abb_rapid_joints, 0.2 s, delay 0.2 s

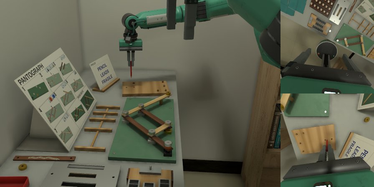R joints 10 76 -15 90 -105 85 101, 479 -638 934, 0 -3 -100, 99 -12 0, 6. L joints 91 26 -65 108 100 -114 85, 493 73 1237, 0 0 -100, 0 -100 0, 110. Torso joints 718. Base. Camera 723 699 1361, -20 -90 -40, -98 21 0
T_ROB_R: MoveAbsJ [9.9,76.1,-15.4,90.4,-105.3,85.1,101.4], vmax, fine, tool0;
T_ROB_R: g_MoveTo 6.0;
T_ROB_L: MoveAbsJ [91.3,26.0,-65.0,108.3,99.7,-113.9,84.6], vmax, fine, tool0;
T_ROB_L: g_MoveTo 110.0;
Set_torso [717.7];
Set_base [0.0,0.0,0.0];

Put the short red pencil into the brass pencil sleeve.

T_ROB_R: MoveAbsJ [-8.3,95.1,-14.4,110.1,-95.0,67.5,118.4], vmax, fine, tool0;
T_ROB_R: g_MoveTo 0.0;
T_ROB_L: MoveAbsJ [91.2,26.0,-65.0,108.2,99.6,-113.8,84.5], vmax, fine, tool0;
Set_base [0.1,-0.1,0.0];
